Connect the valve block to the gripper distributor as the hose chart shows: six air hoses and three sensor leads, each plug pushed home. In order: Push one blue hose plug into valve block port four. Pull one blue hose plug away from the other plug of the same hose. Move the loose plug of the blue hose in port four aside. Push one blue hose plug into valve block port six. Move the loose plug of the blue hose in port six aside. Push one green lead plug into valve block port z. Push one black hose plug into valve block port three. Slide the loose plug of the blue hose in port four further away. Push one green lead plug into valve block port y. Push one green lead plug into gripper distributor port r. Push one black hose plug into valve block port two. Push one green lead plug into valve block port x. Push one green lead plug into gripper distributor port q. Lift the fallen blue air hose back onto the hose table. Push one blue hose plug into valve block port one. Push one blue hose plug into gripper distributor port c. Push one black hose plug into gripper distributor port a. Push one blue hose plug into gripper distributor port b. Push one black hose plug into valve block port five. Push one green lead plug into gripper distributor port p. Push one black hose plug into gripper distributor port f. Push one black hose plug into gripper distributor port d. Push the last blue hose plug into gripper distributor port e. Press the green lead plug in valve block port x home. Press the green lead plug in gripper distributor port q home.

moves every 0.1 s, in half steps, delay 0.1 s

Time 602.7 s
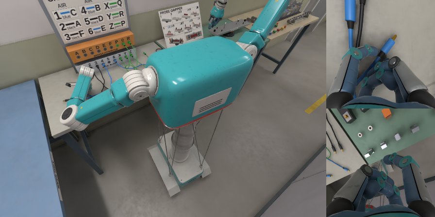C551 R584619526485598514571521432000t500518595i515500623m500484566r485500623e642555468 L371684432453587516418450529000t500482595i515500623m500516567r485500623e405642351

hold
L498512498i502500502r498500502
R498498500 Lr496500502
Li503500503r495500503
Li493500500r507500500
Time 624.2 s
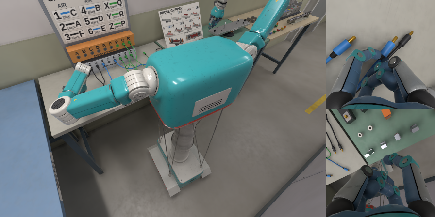C551 R585619526485598514571521432000t500518595i515500623m500484567r485500623e642555468 L366678421450586496414450493000t500482595i508500621m500516567r491500621e399629352

L510472531502550500500
L511474539502550500500r514500491
L514476545502550502500
L516480551502550502500
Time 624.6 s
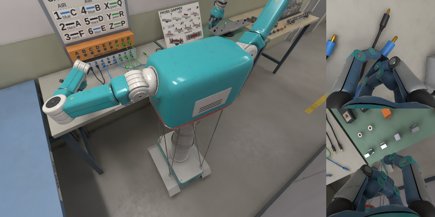C551 R585619526485598514571521432000t500518595i515500623m500484566r485500623e642555468 L369672429451586515418449526000t500482595i508500621m500516567r491500621e398623349

L516482555502550500500
L517482559502550500500
L515484561502550502500
L511490569502548502500
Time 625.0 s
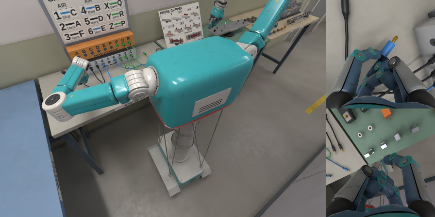C551 R585619526485598514571521432000t500518595i515500623m500484567r485500623e642555468 L373668443462585535436448557000t500482595i508500621m500516567r491500621e397622353

L506496578502542502500
L498510572502528502500
L491524559504514502500
L491526535
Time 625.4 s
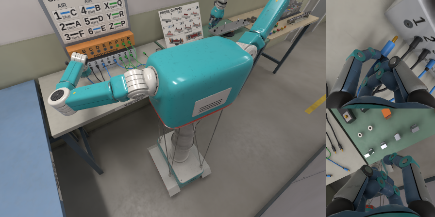C551 R585619526485598514571521432000t500518595i515500623m500484567r485500623e642555468 L373669458471585544453447571000t500482595i508500621m500516567r491500621e397626363

L493520517
L496510504500500500500
hold
hold
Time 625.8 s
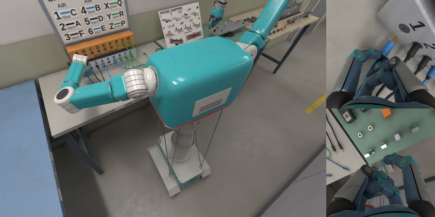C551 R585619526485598514571521432000t500518595i515500623m500484567r485500623e642555468 L372674463472584546455446571000t500482595i508500621m500516567r491500621e398630367

hold
L498496502500502500500
L496496504500504500500
L495496508498504500500
L495496508498504500500
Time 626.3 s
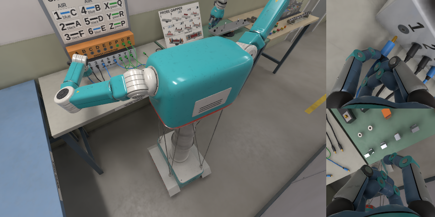C551 R585619526485598514571521432000t500518595i515500623m500484567r485500623e642555468 L371674464472584546456446572000t500482595i508500621m500516567r491500621e398630368

L497496508500504500500
L497494508500504502500
L495494508
L494496506
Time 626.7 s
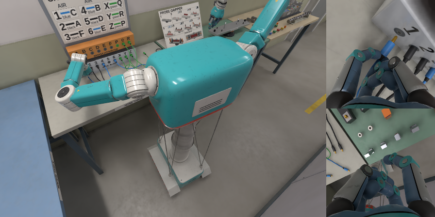C551 R584619526485598514571521432000t500518595i515500623m500484566r485500623e642555468 L370673466473585546458447573000t500482595i508500621m500516567r491500621e398630370

L494496506
L497496508
L497496508
L496494506
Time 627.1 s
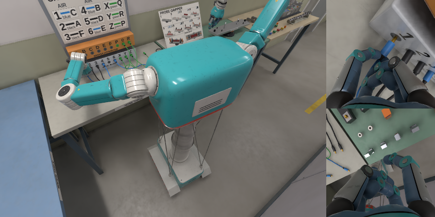C551 R584619526485598514571521432000t500518595i515500623m500484567r485500623e642555468 L369673467473585546458447574000t500482595i508500621m500516567r491500621e398630373

hold
hold
hold
L497498508
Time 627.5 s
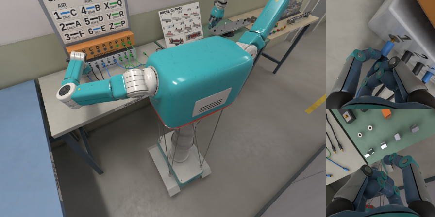C551 R585619526485598514571521432000t500518595i515500623m500484566r485500623e642555468 L368673468473585546458447574000t500482595i508500621m500516567r491500621e398630373

L493498513
L491498515
L491494517
L489494517
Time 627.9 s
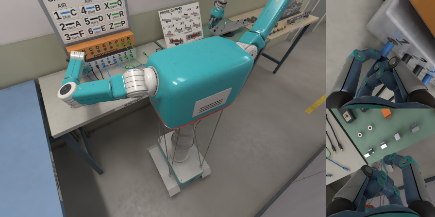C551 R585619526485598514571521432000t500518595i515500623m500484567r485500623e642555468 L367673470473585546458447574000t500482595i508500621m500516567r491500621e398630376

L489496517
L493496513
hold
L496496506
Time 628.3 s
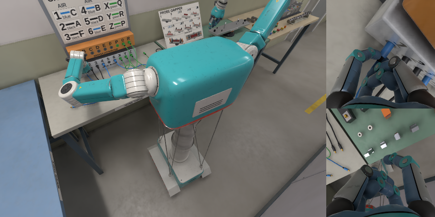C551 R585619526485598514571521432000t500518595i515500623m500484567r485500623e642555468 L367673470474585545458448574000t500482595i508500621m500516567r491500621e399630377

L500496500
L502496496
L504496494
L504496494
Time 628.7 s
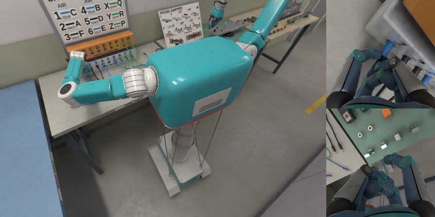C551 R584620526485598514571521432000t500518595i515500623m500484567r485500623e642555468 L367673470473585546458447574000t500482595i508500621m500516567r491500621e398630375

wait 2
Li507500500r493500500
hold
Lr493500499
Li508500500r492500500
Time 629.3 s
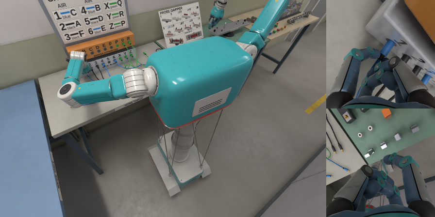C551 R585619526485598514571521432000t500518595i515500623m500484567r485500623e642555468 L368673470473585546458447574000t500482595i513500621m500516567r487500621e398630375

Li503500501r497500501
Li500500502r500500503
Lr503500502
hold
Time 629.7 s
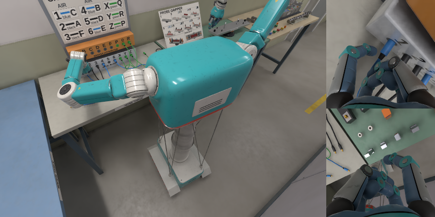C551 R585620526485598514571521432000t500518595i515500623m500484567r485500623e642555468 L368673470473585546458447574000t500482595i517500622m500516567r483500622e398630375

Lr502500500
hold
hold
L504488494
L509476485500498500500
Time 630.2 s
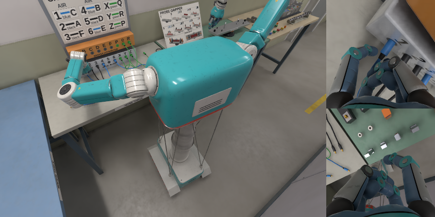C551 R584620526485598514571521432000t500518595i515500623m500484567r485500623e642555468 L368673469473585546458447574000t500482595i515500623m500516567r485500623e398630374

L513466465500490498500
L518464442498478498500
L518474420498462500500
L519488408498450498500
